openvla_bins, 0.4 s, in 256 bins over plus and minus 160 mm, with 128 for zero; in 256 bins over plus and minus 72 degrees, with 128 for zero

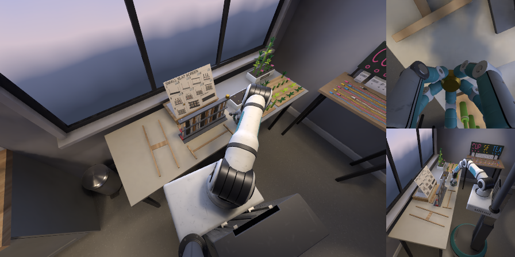R 379 -53 1190, 0 55 83, 72 -58 39, 24, tips 0 -19 146, 20 -7 146, 12 16 146, -12 17 146, -19 -6 146. Base. Camera 1015, 0 -55 -83

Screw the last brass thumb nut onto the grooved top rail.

121 142 96 128 112 105 15 128 130 127 126 129 127 127 127 127 129 126 127 130 128 127 128 128 128
